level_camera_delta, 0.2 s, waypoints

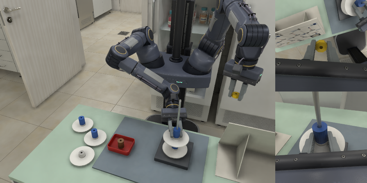R 156 699 687, 2 37 -93, -100 0 -2, 29. L 348 468 653, 0 100 0, -72 0 69, 25. Base. Camera 824, -1 56 83, 100 2 0

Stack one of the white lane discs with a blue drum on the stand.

R500506500500500500471 L500500500500500500475 B500500500
